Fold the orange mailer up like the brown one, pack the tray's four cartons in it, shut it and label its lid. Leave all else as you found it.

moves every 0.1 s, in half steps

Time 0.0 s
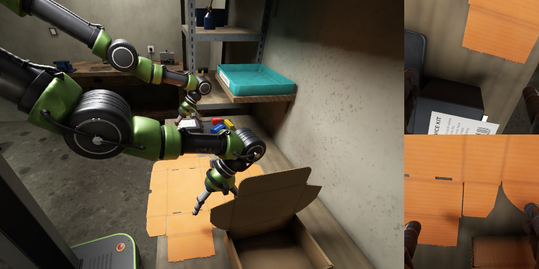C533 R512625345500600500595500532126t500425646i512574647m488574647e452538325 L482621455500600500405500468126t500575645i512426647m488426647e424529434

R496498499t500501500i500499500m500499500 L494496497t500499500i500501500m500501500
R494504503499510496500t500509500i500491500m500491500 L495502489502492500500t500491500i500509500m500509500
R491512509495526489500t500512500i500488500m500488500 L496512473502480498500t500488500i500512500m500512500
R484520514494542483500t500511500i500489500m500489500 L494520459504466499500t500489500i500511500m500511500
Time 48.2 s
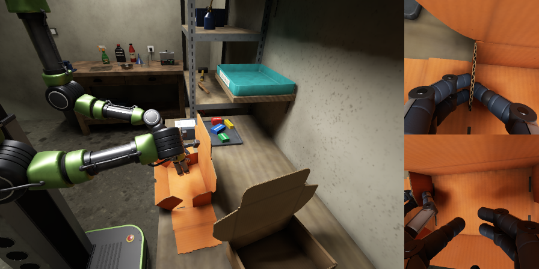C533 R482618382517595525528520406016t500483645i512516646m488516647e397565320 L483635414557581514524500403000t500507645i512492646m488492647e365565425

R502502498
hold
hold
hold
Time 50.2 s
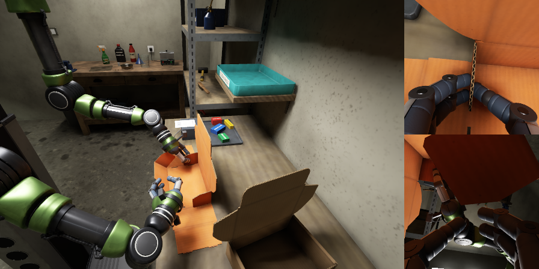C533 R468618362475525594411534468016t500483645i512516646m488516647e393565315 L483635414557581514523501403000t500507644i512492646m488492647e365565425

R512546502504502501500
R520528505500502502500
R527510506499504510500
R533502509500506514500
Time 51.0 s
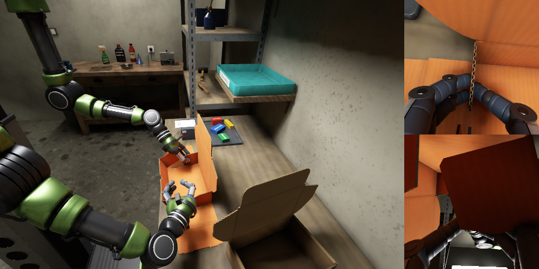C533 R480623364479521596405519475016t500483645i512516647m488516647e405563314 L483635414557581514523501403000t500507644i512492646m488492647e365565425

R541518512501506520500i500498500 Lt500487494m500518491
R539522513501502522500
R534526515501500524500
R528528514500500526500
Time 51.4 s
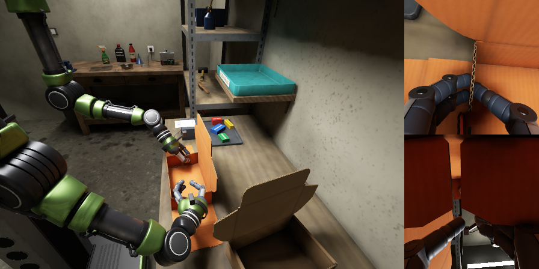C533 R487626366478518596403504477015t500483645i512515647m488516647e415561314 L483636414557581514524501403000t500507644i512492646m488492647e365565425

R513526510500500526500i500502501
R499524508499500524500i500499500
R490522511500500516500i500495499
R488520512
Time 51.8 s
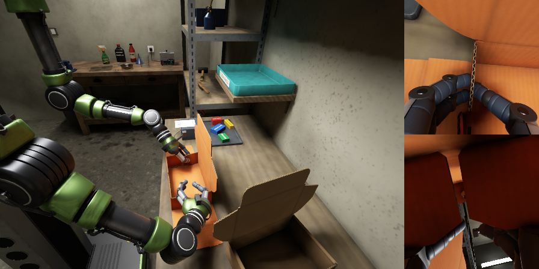C533 R489627367477518595403489478017t500484645i512520647m488516647e420559314 L483635414557581514523501403000t500507645i512492646m488492647e365565425

R486520512504498501500i500493499
Ri500493499
Rt500499501i500492499
Ri500491499
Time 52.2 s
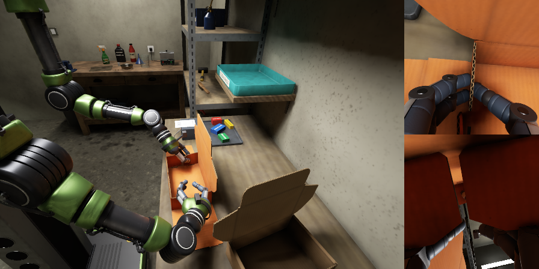C533 R489627367477520595403490479017t500483646i512519647m488516647e419560314 L483635414557581514523501403000t500507645i512492646m488492647e365565425

hold
Ri500491498 Lt500490496i500510496m500514493
Ri500491498 Lt500497499i500503499m500505498
L498508500t500501500i500499500m500499500
Ri500492498 Lt500502500i500498500m500498500
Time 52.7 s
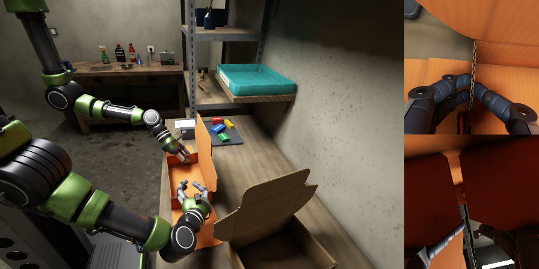C533 R489627367477520595403490479016t500483646i512516647m488516647e419560314 L483635414557581514524501403000t500508645i512491647m488492647e365565425

Ri500492498 Lt500503500i500497500m500497500
Rt500501499 Lt500504500i500496500m500496500
R487518508 Lt500512500i500488500m500488500
Lt500520500i500481500m500481500
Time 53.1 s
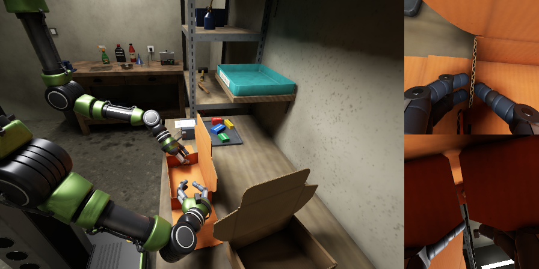C533 R489627368477520595403490479014t500484645i512515646m488516647e419560314 L482636413556582514523501403010t500514645i512486647m488487647e365565425

hold
Rt500499500i500494499 Lt500511500
hold
hold
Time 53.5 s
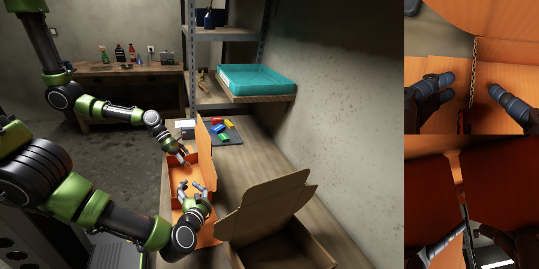C533 R489627368477520595403490478014t500484645i512515646m488516647e419560314 L482636413556582514523500403043t500531645i512470647m488470647e365565425

hold
Ri500495500 L502494500
Rt500499501 L500480500
Ri500495499 L496448499
L492422499500498502500
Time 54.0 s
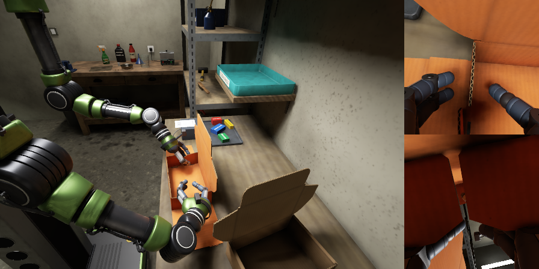C533 R489627368477520595403490478016t500483646i512516647m488516647e419560314 L482632413556582514523501403043t500531645i512470647m488470647e364565425

Rt500499500 L483428504497494504500
L476454513493486509500
L461482535483468520500
L449494560476450531500
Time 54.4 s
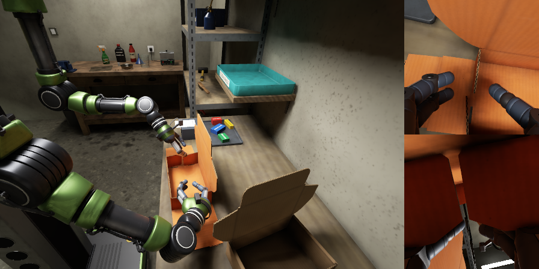C533 R489627368477520595403490478015t500483646i512515646m488516647e419560314 L477622415550585515532498405044t500531645i512470647m488470647e359565425

R489518509 L438500580468434542500
L439500592463424545500
Ri500496499 L449504592466422544500
L460508587470424538500
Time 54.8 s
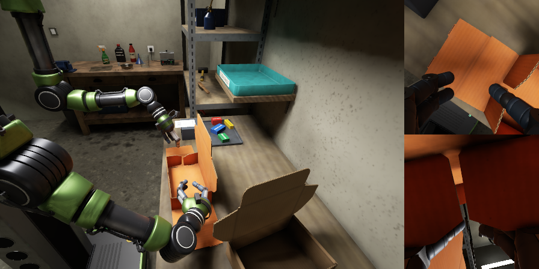C533 R489627368477520595403490478015t500483646i512515646m488516647e419560314 L465622430521597510570493429044t500531645i512470647m488470647e357565423

L472518583479420533500
L479528580488414531500
L482540572496412532500
L485548565500418528500
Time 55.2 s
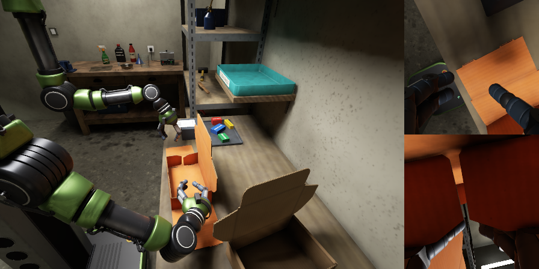C533 R489627368477520595403490478015t500483646i512515646m488516647e419560314 L459627444497600504596504473044t500531645i512470647m488470647e362565423

Rt500500499 L489552547501438522500
L496554528502460514500
Ri500496500 L500556512
Rt500499501 L501556504
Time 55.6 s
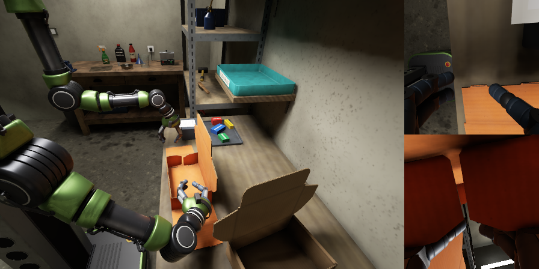C533 R489627368476520595403490478014t500484645i512516646m488516647e419560314 L457636450485599502599515503044t500531645i512470647m488470647e367565425

Rt500498501 L502540500502498500500
hold
Rt500498501
Ri500495499
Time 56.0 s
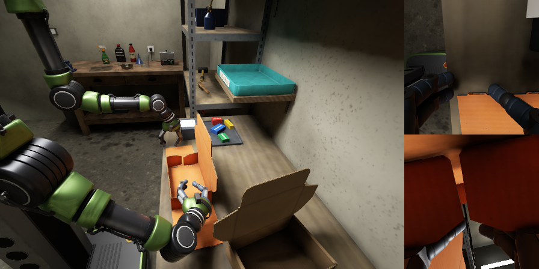C533 R489627368476520595403490478016t500483646i512516647m488516647e420559314 L457640450486599502599514504043t500530645i512470647m488470647e368565425

Lt500502501
L502504498
Rt500499500 L506504489
L507504479
Ri500495499 L507498479t500503501
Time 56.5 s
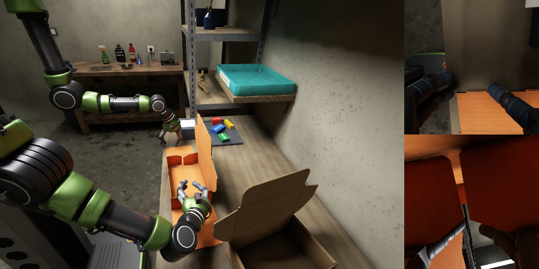C533 R489627368476520595403490478016t500483646i512516647m488516647e420559314 L458640449486599503599514504043t500530645i512470647m488470647e368565425

Ri500494498 L504492484
Rt500499499 L504480484496502501500
L506470485494502499500
Ri500498500 L507466481492502499500t500504500
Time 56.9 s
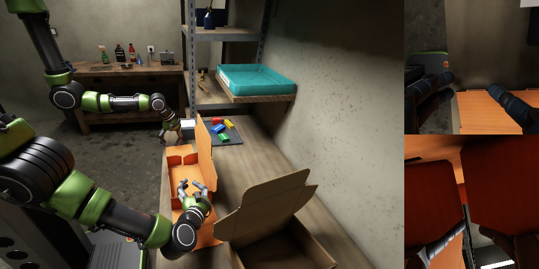C533 R489628369476520595403490478014t500483645i512513646m488516647e420560315 L458638449485599502599514505042t500530646i512470647m488470647e367565425

Ri500499500 L507466479488502498500
L508468475486502498500
Ri500501500 L508470473482502496500t500505500
Rt500498501 L508474469478500495500t500506501
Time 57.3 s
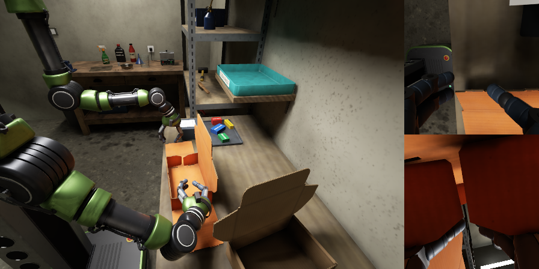C533 R489628369476520595403490478014t500483645i512513646m488516647e420559315 L459631446488599496599513504041t500528645i512470647m488470647e366565424

Ri500501500 L509478465476500497500t500507501
Ri500501500 L509484461474500496500t500508501
Ri500502501 L509488463474500496500t500508501
L506496471480500497500
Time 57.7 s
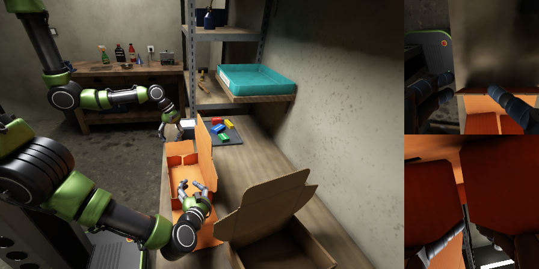C533 R489628369476520595403490478015t500482646i512514646m488516647e420559314 L460627441491598482599510504043t500530644i512470647m488470647e366565424

Rt500499500i500502501 Lt500508502
Rt500499500i500502500
Rt500499500 Lt500502501
Lt500500501
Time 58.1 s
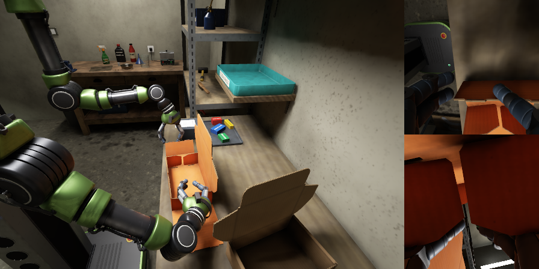C533 R489628368477520595403490478016t500483645i512516647m488516647e420560314 L460627439492597477599509504049t500536646i512470647m488470647e366565424

Rt500499500 Lt500498500
Lt500497500
L503512496494500497500t500497499
Rt500499500 L501530492487498494500t500497499
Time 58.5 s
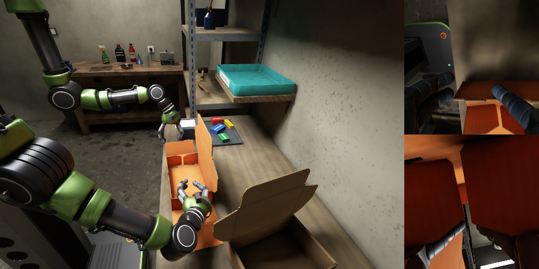C533 R489628369476520595403491478016t500483645i512516647m488516647e420559314 L460627439492597476600509504047t500534646i512470647m488470647e366565424

L502546486483496492500t500497499
L502552484483496492500
L504550482485498492500
Rt500499501 L505544480489498494500t500499500
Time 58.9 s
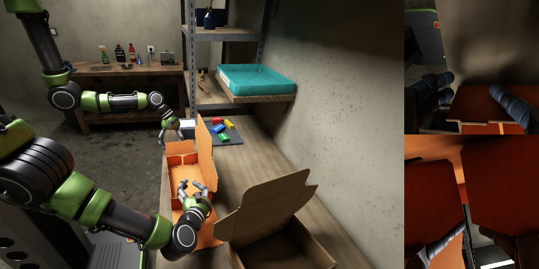C533 R489628369476520595403491478016t500483645i512516647m488516647e420559315 L461636436498594466600504505044t500531645i512470647m488470647e366565424

L506534483491498495500
Ri500499501 L506522485492500497500
Rt500499500i500499500 L506502487493500495500
L504480486493500495500
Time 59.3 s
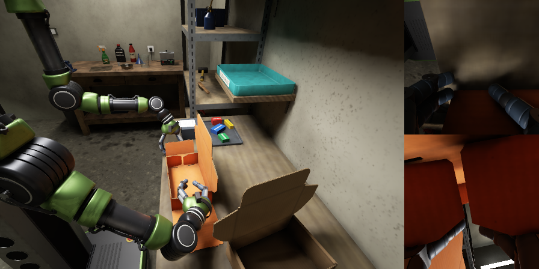C533 R489628369476520595403490478016t500483646i512517647m488516647e420559315 L461640434501592461600502506043t500530645i512470647m488470647e366565424

L504468486493506489500
Ri500498500 L504462484494518483500m500500499
L504466482496530473500t500502500
L505470480497540463500
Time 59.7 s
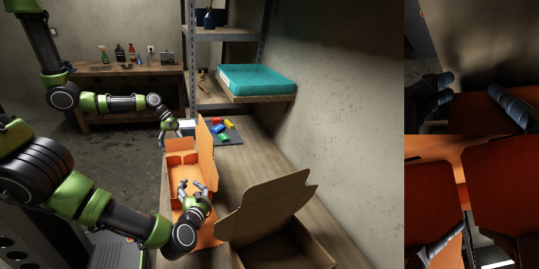C533 R489627369477520595403490478018t500482646i512519647m488516647e419560315 L462634432507590458600492498042t500530645i512470647m488470646e364565423

Rt500501499i500495499 L507474479496550455500t500502501
Ri500497499 L511476479497556447500t500502501
L513480478500562441500
L517482476505564436500
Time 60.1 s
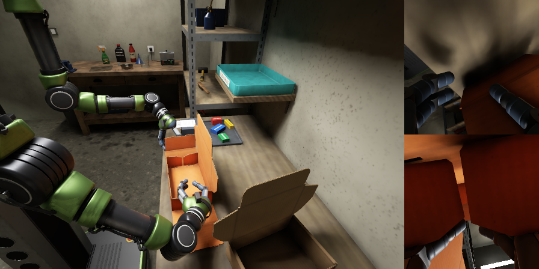C533 R489628369477520595403491478013t500484645i512514646m488516647e420560315 L463629428519586452587463467044t500531646i512470647m488470646e364565423

Ri500500499 L522486473507564432500
Rt500498501i500501500 L524488469510564429500
L525488467514562429500
Ri500502501 L527488465518560430500
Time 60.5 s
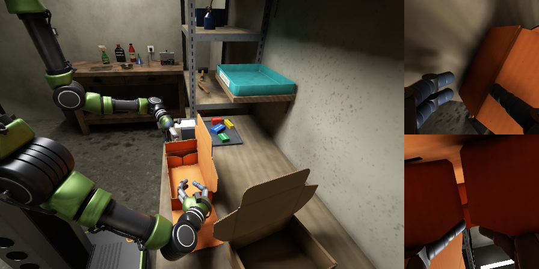C533 R489628369477520595403491478014t500484645i512514646m488516647e420559315 L467626423534577447545437437044t500531646i512470647m488470646e369565426

L526492461519554436500
L524496459520546444500
Ri500501500 L522500459519534454500t500502500
Ri500501500 L518504456517522466500
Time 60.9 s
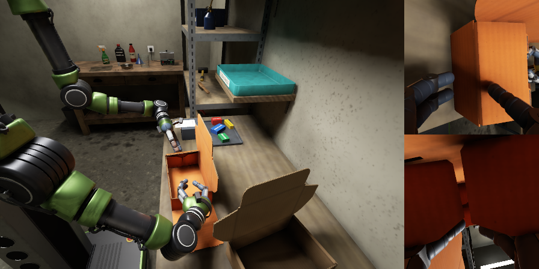C533 R489628369476520595403491478015t500483646i512515647m488516647e420559315 L472625417545569444500437423043t500530645i512470647m488470646e374565428

Rt500498500 L514512458515510478500t500503500
L512522459514502488500
Ri500501500 L508524469511498493500t500502500
L504518482
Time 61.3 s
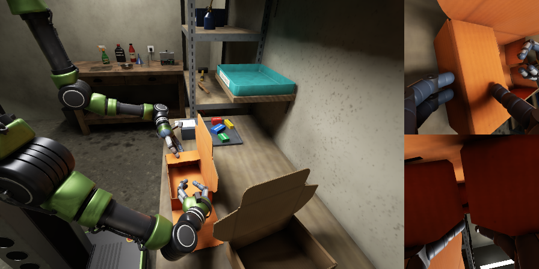C533 R489628369476520595403491478016t500483646i512516647m488516647e420559315 L474627410551568447490444418046t500533645i512470647m488470646e373565427

Rt500499500 Li500501500
Lt500493499i500504499m500503500
L500504498
hold
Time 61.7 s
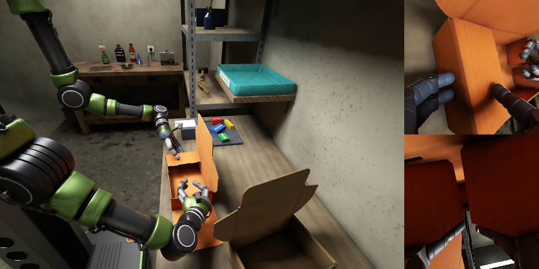C533 R489628369476520595403491478016t500483645i512516646m488516647e420559315 L474628409551568448490445417045t500532645i512470646m488470646e373565427

Li500504499m500504499
hold
L500504498
L489510492512494502500i500504500
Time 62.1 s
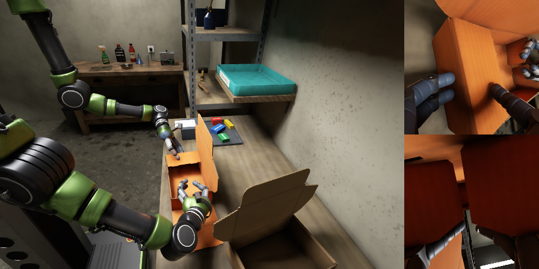C533 R489628369476520595403491478016t500483645i512516646m488516647e420559315 L474628409551568448490445417043t500531645i512471646m488471646e373565427

L477518489524488503500m500503500
L474522486536482503500
L482524487540478504500t500496500i500504500m500504500
L494524487544474504500i500504500
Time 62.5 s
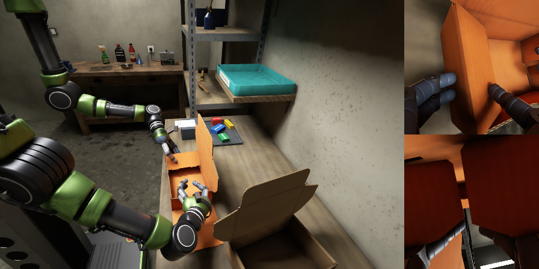C533 R489628369476520595403491478016t500483645i512516647m488516647e420559315 L471631408554577466499461408038t500528645i512473646m488473646e362565424

L504524488546472504500i500504500m500504500
L508524489548470505500t500497500i500505500m500504500
Ri500501501 L509522491548470507500t500497499i500505499m500505499
L509518491544470506500t500495499i500507499m500506499
